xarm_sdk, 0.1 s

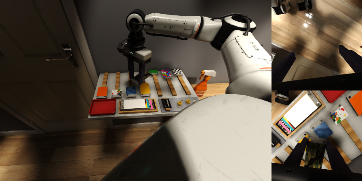R 458 -333 103, 0 -1 -100, 100 9 0, 55. L 405 245 254, 0 0 -100, 0 100 0, 128. Base. Head -40 46. Camera 131 -52 461, 53 -45 -72, -65 -76 0
right.set_servo_cartesian([457.7, -333.2, 103.1, 179.8, 0.4, 95.0])
right.set_gripper_position(368)
left.set_servo_cartesian([405.3, 245.2, 254.1, 180.0, 0.0, -180.0])
left.set_gripper_position(850)
base.move(0.0, 0.0, 0.0)
head.move(-40.4, 45.9)

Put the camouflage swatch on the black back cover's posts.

right.set_servo_cartesian([438.8, -292.4, 101.4, 180.1, -0.2, 78.5])
right.set_gripper_position(295)
left.set_servo_cartesian([405.3, 245.4, 254.4, 180.0, 0.0, -180.0])
